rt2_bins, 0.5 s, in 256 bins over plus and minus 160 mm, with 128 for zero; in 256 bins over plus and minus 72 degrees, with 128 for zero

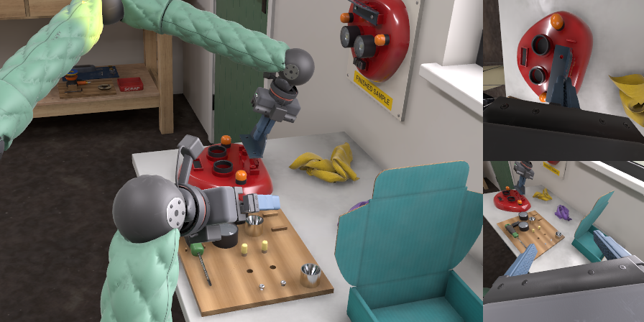R 653 8 1091, 44 79 -43, 87 -26 42, 110. L 630 664 899, -37 6 -93, 89 30 -34, 3. Camera 741 -808 1608, -9 88 -47, 99 12 4

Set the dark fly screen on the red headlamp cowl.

0 128 128 128 128 128 128 0 126 131 124 128 128 128 255
